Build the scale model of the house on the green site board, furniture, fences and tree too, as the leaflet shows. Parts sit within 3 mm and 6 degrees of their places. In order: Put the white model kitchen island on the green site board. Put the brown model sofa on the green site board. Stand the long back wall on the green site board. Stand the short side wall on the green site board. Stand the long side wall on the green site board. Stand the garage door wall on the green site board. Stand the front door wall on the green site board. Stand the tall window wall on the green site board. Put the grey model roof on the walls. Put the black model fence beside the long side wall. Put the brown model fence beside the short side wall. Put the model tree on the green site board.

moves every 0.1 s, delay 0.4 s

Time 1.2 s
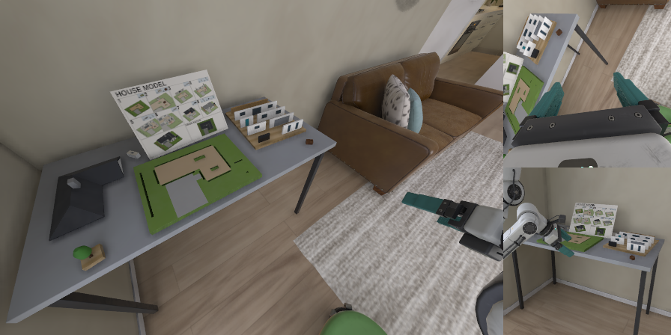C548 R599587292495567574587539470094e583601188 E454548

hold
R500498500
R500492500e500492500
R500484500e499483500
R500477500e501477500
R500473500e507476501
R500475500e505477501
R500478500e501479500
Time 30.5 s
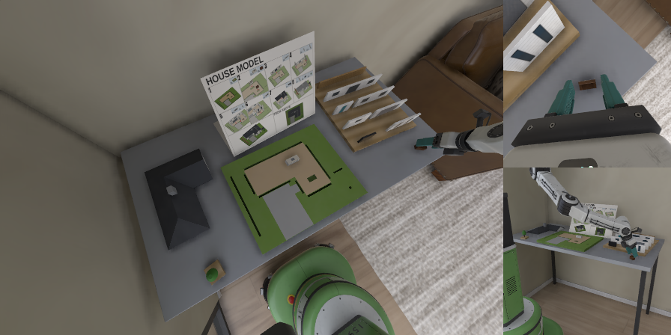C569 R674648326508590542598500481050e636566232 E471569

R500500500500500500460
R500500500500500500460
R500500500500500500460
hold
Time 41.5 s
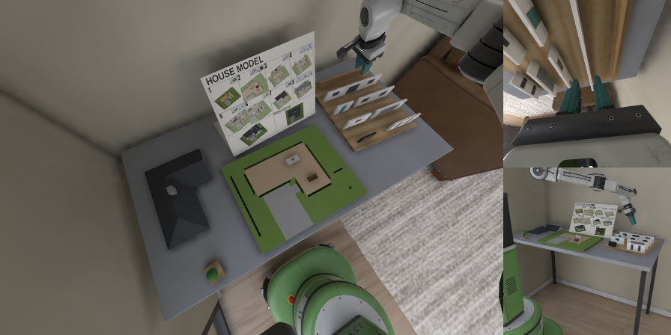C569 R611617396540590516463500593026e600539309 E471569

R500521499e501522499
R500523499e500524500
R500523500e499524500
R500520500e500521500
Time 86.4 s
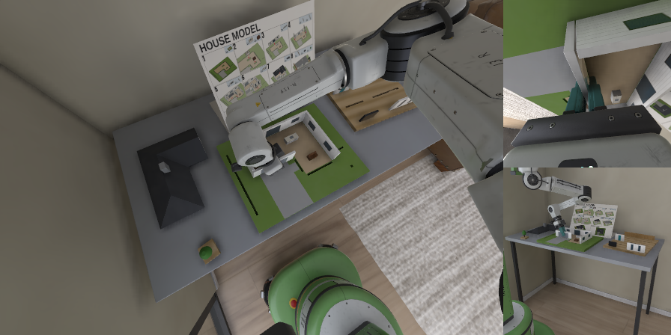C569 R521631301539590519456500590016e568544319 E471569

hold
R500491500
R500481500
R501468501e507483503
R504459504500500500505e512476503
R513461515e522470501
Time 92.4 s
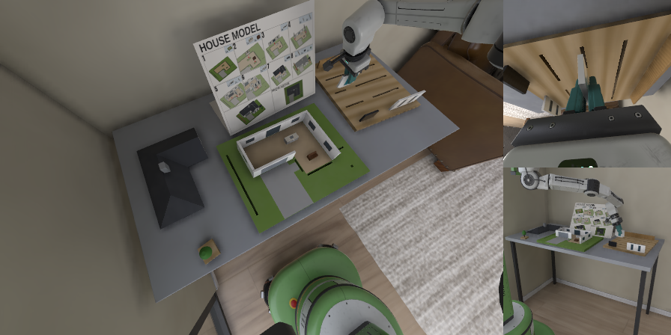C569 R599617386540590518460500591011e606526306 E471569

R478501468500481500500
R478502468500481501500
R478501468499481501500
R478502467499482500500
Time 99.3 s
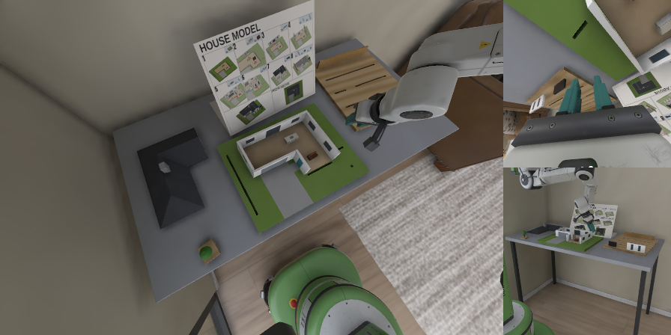C569 R588611331510590542403500525026e637508270 E471569

R543505524500518500500
R543505524500518500500e499514505
R542505523500519500500
R542505523500519500500
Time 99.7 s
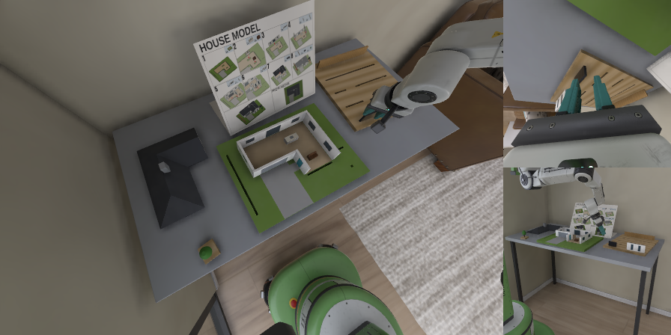C569 R606614341522590537414500551026e637510271 E471569

R542505524500518499500
R542504524500518499500
R540504523501518500500
R538504520501517500500
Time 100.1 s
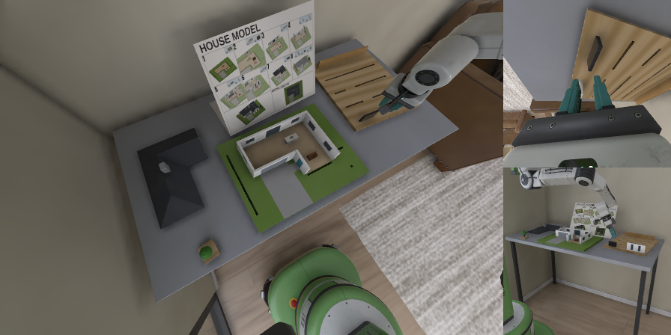C569 R625616351531590530431500573026e636516273 E471569

R529503515500513500500
R517502510500508499500
R508500504
R502500501
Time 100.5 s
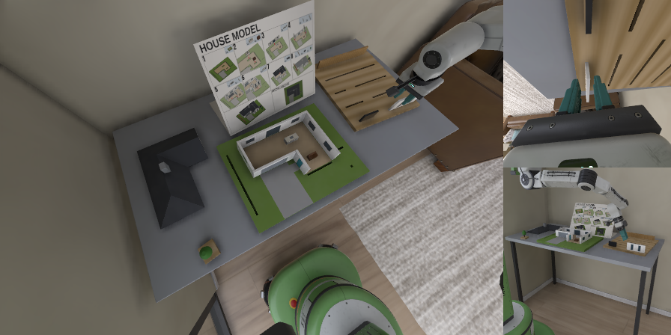C569 R643618360538590520454500589026e633524280 E471569

hold
hold
hold
hold
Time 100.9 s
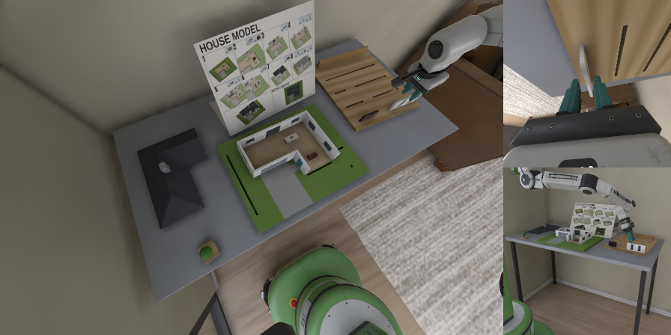C569 R650619364541590516463500593026e631526283 E471569

hold
R506507502
R511514504
R513518505
R513517506
R512517505
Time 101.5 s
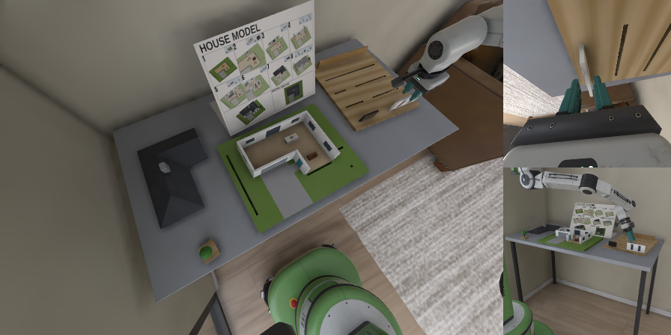C569 R651620364541590516463500593026e630527283 E471569

R512516504
R509512504
R505507503
R502503501
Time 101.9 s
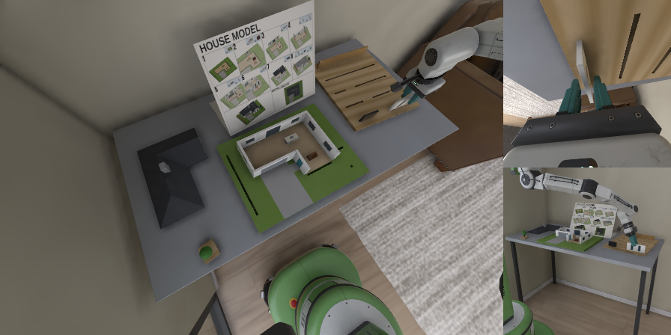C569 R656628366541590516463500593026e628535285 E471569

hold
hold
R500499500500500500474
hold
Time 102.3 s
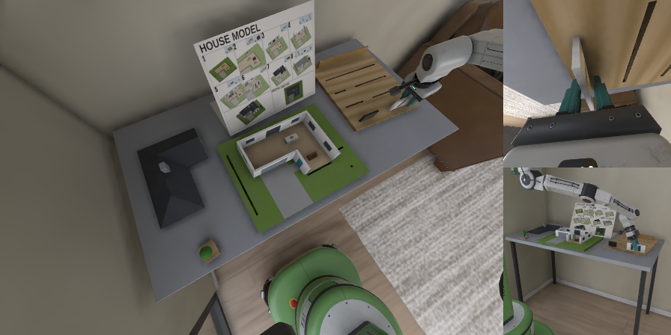C569 R659632367541590516463500593026e626539287 E471569

hold
hold
hold
hold
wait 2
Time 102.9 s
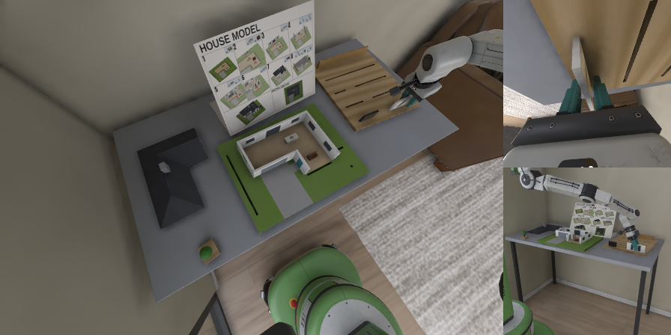C569 R659632367541590516463500593017e626539287 E471569

R500491500
R499481499
R495467496
R488460491
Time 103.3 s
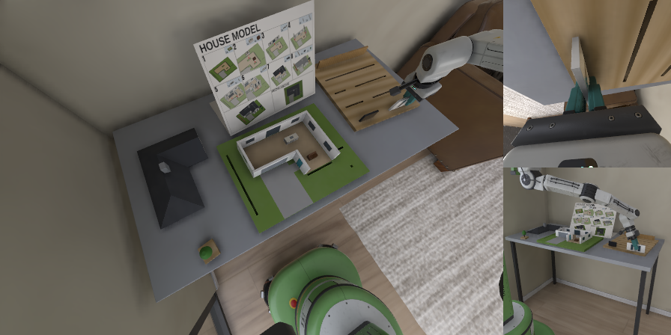C569 R659632367541590516463500593011e626538287 E471569

R476465482500499501500
R465478472e516471480
R458490466
R455496465500499500500
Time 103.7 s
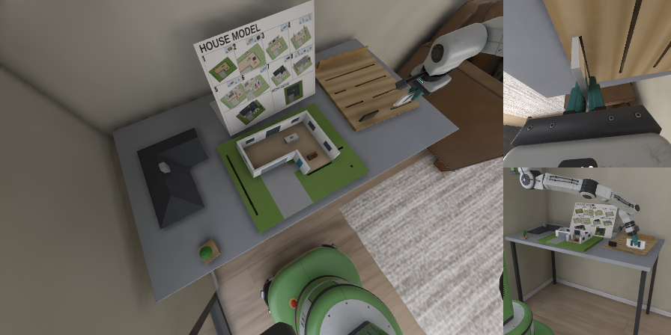C569 R657619366541590516462500593011e630528283 E471569

R454498465
R454499465499499500500
R454499464
R454498464499499501500e500492498
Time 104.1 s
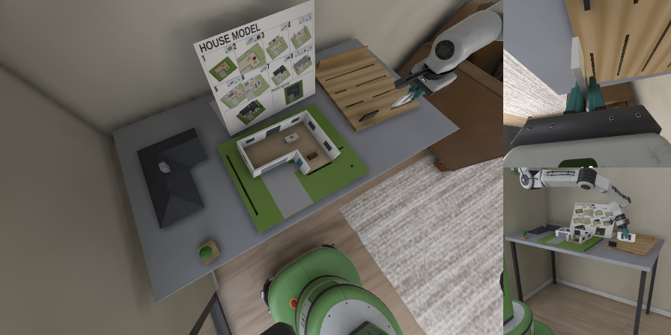C569 R640613353540590518461499592011e635516275 E471569

R454498465e499497501
R455498465500499500500e498498503
R454498466500499500500
R454498465
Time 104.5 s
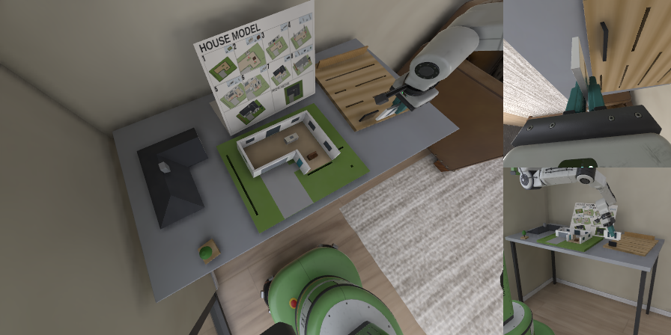C569 R620612338540590518459500591011e636511274 E471569

R455498466499499500500
R455499465
R455498465500499500500e486515522
R455498465500499500500e483519525
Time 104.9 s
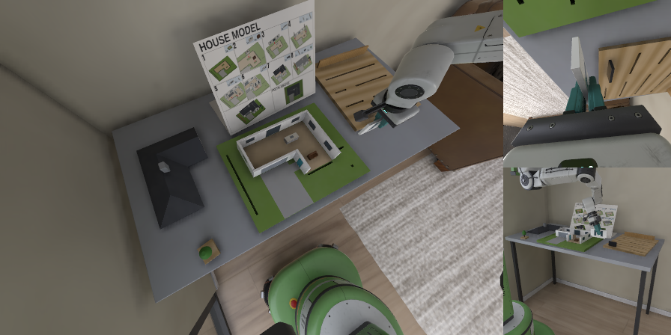C569 R600611324540590519458500591011e634510277 E471569

R456498465e478523529
R457500467499499500500
R463511474
R472523482
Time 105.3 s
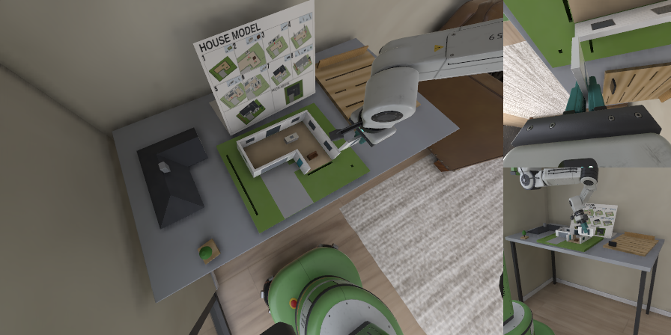C569 R581611309539590519457500590011e628516286 E471569

R484531492
R494534499
R498527502e497520500
R499517502
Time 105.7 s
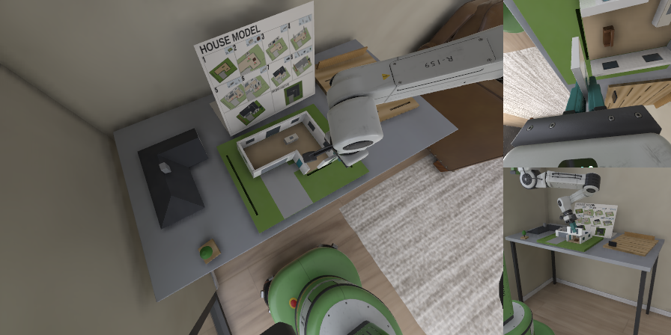C569 R565616298539590519456500590011e616529298 E471569

R500508501
R500502501
hold
hold
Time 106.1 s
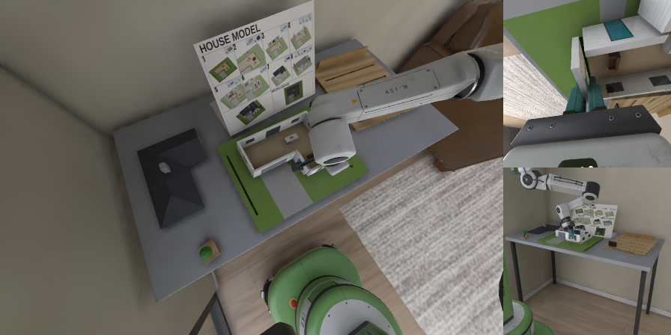C569 R563627298539590519456500590011e613537300 E471569

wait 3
R499501501501499500500
R499502502
R499503501
R500503500
R500505500
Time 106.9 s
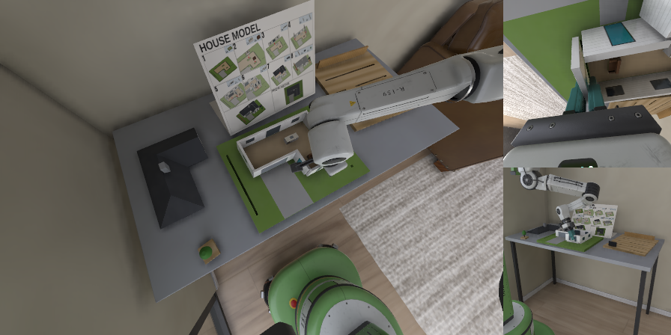C569 R563627299539590519456500590011e613538300 E471569

R500506500
R500506500
R500504500
hold
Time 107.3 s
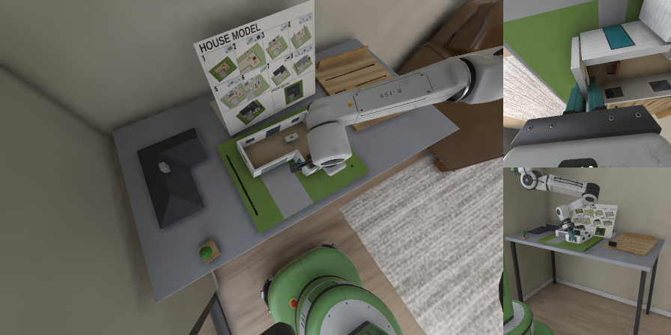C569 R563629299539590520455500589011e612539300 E471569

hold
R500502500500500500510
R500501500
hold
hold
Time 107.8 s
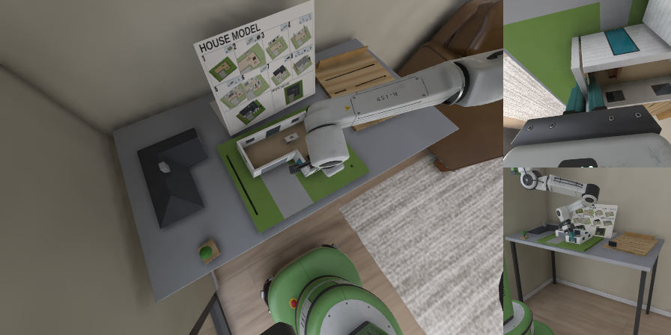C569 R563631299539590520455500589011e612540300 E471569

hold
hold
hold
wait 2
R501491500
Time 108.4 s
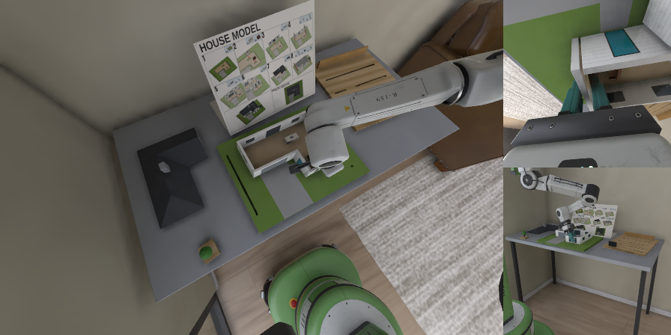C569 R562631299539590520455500589021e612540300 E471569

R500480500
R498467500e505482500
R494459500500500501519
R481461499498500504500
R465469498496500506500
R451483498495500508500
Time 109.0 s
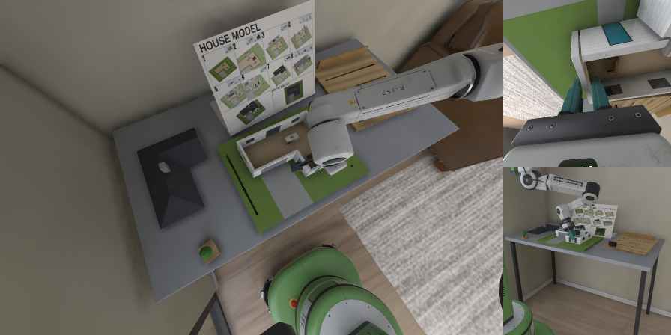C569 R562623299539590520455500589021e613535300 E471569

R444494498495500510500
R441500498495500510500e466524517
R440501498495500510500
R440501498495500510500
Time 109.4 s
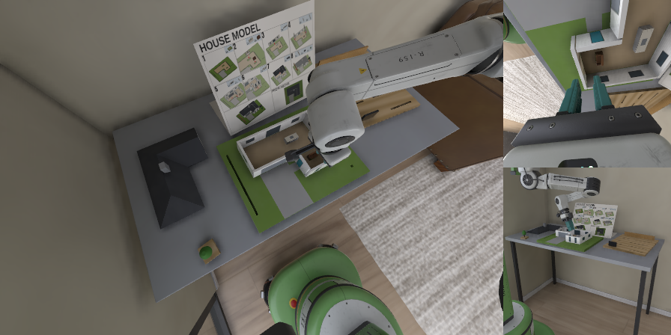C569 R549610299531594516455500589035e608531305 E471569

R441500498495500511500
R441500498494500511500
R441500498494500511500e466519506
R441500498495500511500e464519504
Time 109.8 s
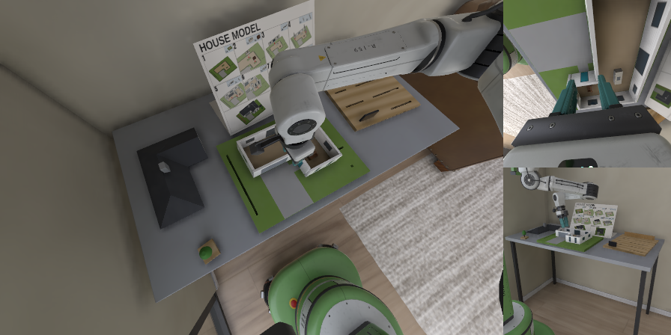C569 R523610299517598509455500589040e593540312 E471569

R442500497495500511500e465516503
R441499498495500511500e465515502
R441499498495500511500
R441499498495500511500
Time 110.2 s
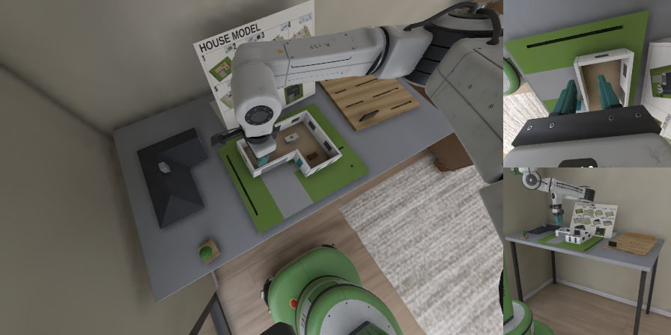C569 R498610298502600501455500590040e577547316 E471569

R441499498495500511500
R441499499495500511500
R441499499495500511500
R441499498495500511500
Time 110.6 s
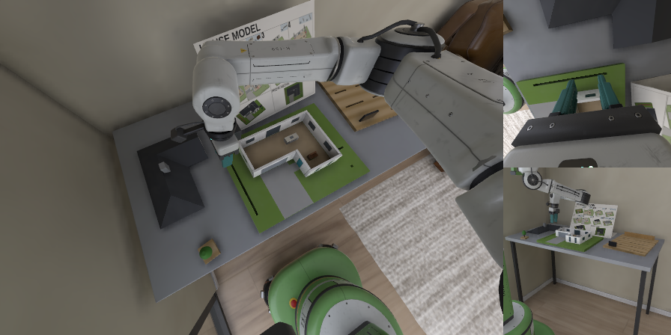C569 R472610298486599493456500590040e562553317 E471569

R443500498495500510500
R449503499496500509500e469513489
R459507500497500508500e475513489
R476510500499501505500
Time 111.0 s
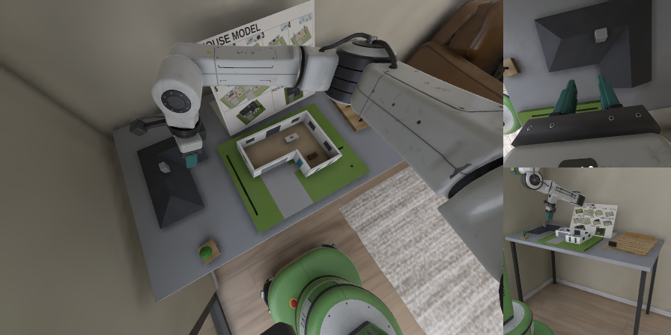C569 R447609297471595485455501589040e546557315 E471569

R492511501
R500507501
R501503500500500501500
R500500500
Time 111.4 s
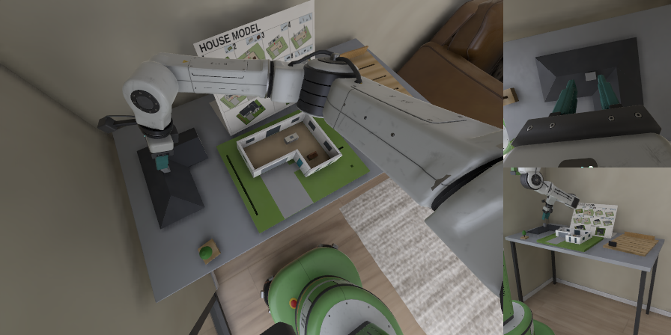C569 R430612297462590480456501590040e534561311 E471569

hold
hold
hold
hold
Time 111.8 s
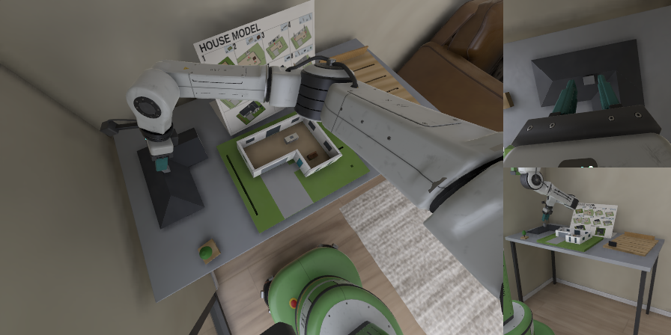C569 R430614297461590481456500590040e535562311 E471569

R498506500
R496512500
R495518498
R495520498
R496517498
R498512499
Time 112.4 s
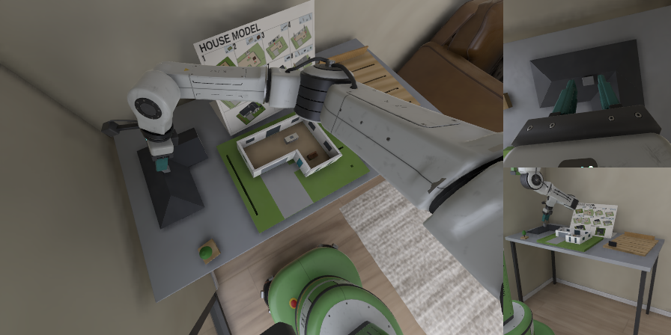C569 R429617297461590481456500590040e534563310 E471569

R499506499
hold
hold
R500499500500500500460
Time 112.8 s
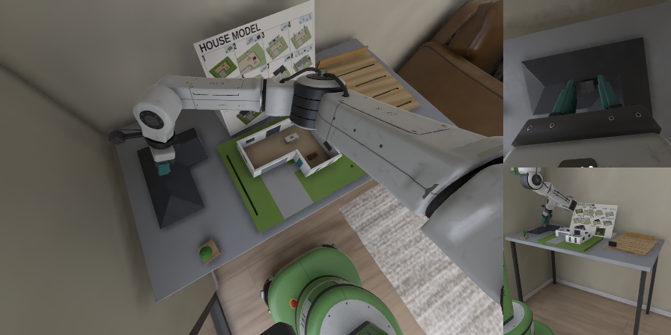C569 R427624296461590481456500590040e532566308 E471569

hold
hold
hold
hold
hold
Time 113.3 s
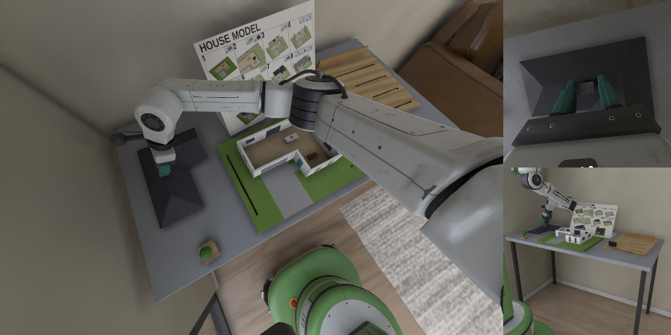C569 R427624296461590481456500590037e532567308 E471569

hold
hold
R500485500
R501470500
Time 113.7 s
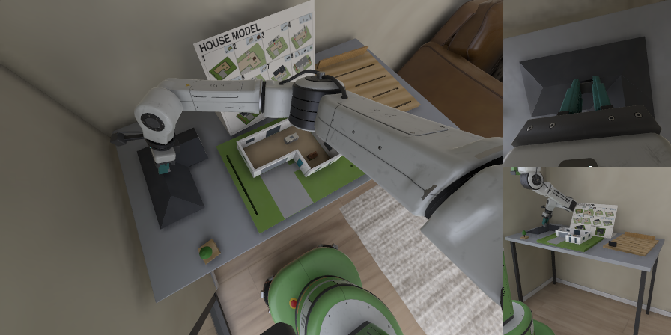C569 R427624296461590481456500590023e532567308 E471569

R504460499500502500500
R509458497500506500500
R516464495500512500500
R523476493500516500500e523496507
R526488492500517500500
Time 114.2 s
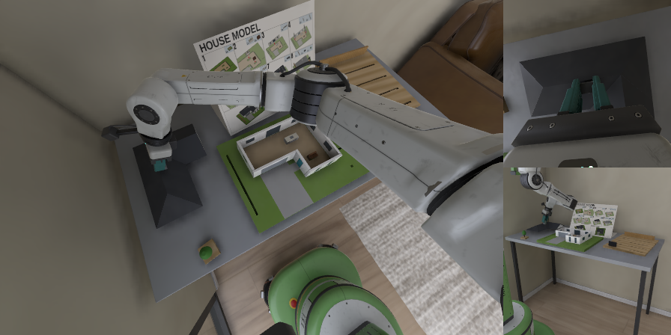C569 R427614296461590481457500590023e533562310 E471569

R526493492500518500500
R527497493500518500500
R528498494500518500500
R530499495499518499500
